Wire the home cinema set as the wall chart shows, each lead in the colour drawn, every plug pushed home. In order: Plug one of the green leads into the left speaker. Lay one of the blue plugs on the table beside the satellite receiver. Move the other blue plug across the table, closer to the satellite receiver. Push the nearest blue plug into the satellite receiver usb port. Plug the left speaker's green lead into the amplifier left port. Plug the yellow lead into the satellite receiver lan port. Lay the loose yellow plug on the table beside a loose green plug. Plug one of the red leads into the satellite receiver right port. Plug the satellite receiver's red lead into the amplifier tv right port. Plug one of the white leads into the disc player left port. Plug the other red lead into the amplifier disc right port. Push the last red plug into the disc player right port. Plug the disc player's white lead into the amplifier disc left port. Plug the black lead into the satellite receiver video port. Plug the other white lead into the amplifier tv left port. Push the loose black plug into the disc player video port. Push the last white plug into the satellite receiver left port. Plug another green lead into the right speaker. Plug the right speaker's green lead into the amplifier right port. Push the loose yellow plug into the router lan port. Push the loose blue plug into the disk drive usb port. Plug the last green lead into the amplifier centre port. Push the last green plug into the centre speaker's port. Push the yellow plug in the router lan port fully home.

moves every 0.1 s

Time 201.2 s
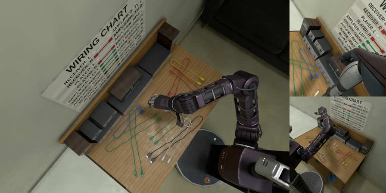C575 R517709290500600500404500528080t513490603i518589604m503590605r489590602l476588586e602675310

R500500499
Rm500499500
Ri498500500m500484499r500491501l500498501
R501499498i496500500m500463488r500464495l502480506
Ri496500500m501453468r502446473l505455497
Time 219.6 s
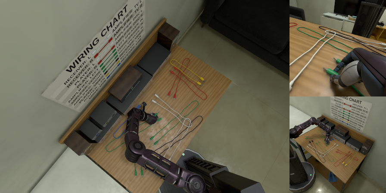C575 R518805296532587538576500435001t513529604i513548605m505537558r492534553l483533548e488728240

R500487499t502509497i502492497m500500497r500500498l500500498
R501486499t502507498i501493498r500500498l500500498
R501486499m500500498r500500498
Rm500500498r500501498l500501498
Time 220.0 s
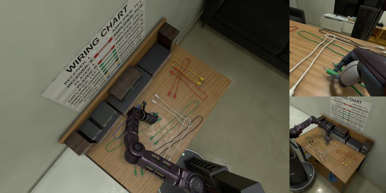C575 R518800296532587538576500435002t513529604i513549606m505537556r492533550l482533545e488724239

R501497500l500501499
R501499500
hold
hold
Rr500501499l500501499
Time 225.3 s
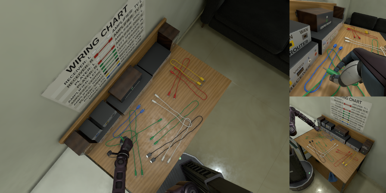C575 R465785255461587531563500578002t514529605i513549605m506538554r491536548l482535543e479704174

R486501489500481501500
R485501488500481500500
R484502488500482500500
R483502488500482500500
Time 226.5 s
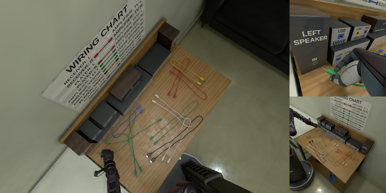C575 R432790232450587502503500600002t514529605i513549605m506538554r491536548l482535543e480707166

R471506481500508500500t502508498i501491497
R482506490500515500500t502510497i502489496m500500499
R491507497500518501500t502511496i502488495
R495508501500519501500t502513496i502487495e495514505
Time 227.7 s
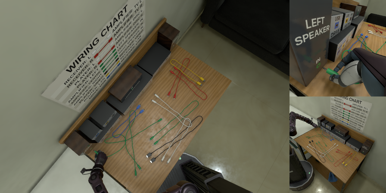C575 R424798234457587525550500586002t514529605i513549605m506538554r491536548l482535543e476722169

R501499500500500500500
hold
Ri501491497
R498500502502499503500t502508498
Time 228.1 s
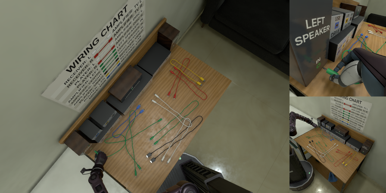C575 R424798234456586525550500587002t514529605i513549605m506538554r491536548l482535543e476722170

R495500504504498505500
R495500503
R497500502
R498499502500502501500
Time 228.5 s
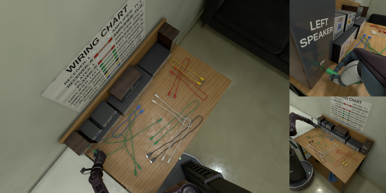C575 R422799236453584527549499587002t514529605i513549605m506538554r491536548l482535543e476725169

R497499502500503501500
R497499501500503500500
R497499501500503500500
Rt502511497i502489496m500500499
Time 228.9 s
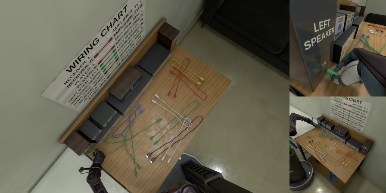C575 R421799236454584530553499585002t514529605i513549605m506538554r491536548l482535543e475726171

R499500501500501501500t502513496i502487495
Rt503515495i503485494
Rt503516494i503484493
R499499500500500500500t504518493i503482492
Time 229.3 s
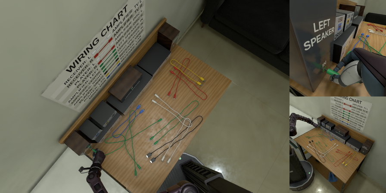C575 R421799237454583530554500584001t513529605i514548605m506538553r491536548l482535543e475726171

R497499500499502499500t505526488i505475486
R494498501497506498500t505527487i504473485
R492498502497510497500t504527487i503472484
R492499503499511499500i505473485
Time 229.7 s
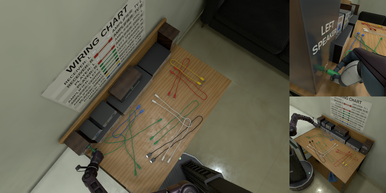C575 R419798237460586532563500578000t511530604i513548605m506538553r491536548l482535543e474727176

R492500503500510500500
R492500503500508501500t509527487i506474486
R492501503500505501500
R491501502
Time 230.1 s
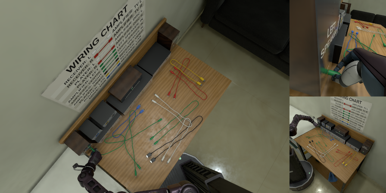C575 R418798238464586536571500571000t510531604i513549605m506538553r491536548l482535543e473732181

R492501501t506527487
R493500499
R493501500
R493501500
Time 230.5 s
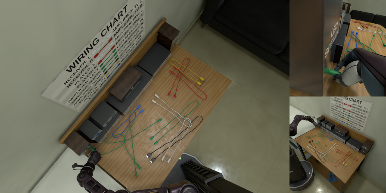C575 R417798238464586537571500570000t508534603i513551606m506538553r491536548l482535543e473734183

Rt509523488
hold
hold
R499501501499497501500t505512496i503483494
R503500502499496500500t500500501i500499500
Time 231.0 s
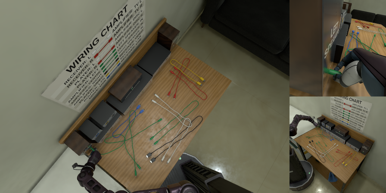C575 R417798238463586535570500572000t508533603i513552606m506538553r491536548l482535543e473733182

R505500502500495500500t500498500i500502500
R505499501500495500500t500497500i500505500
R506496499500496500500t501493500i499507500m500500502r500500501l500500501
R506493498500496499500t503492500i499504500m500497504r500499504l500499503
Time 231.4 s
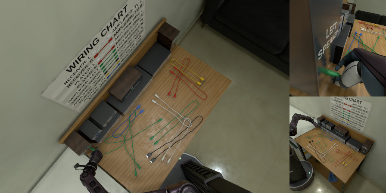C575 R419798238461586533565500576008t508526604i512557606m506537554r491536548l482535544e473729178

R508488495500496499500t505493500i500501499m500498506r500499503
R510483493500496500500t504497500m500501504r500498503l501498503
R512478491500497500500i500499500m500501503r500499503l501499503
R513477490500498500500r500499503
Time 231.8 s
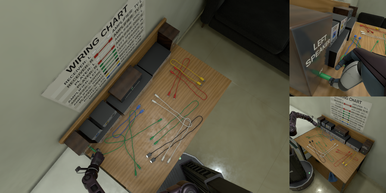C575 R423790235460586530561500579012t512522604i512557605m506537559r491534553l482533548e475720173

R509485494i500499500m499499503
R504494498t500500501m499500502r500500502l500500502
Rm500500502
hold
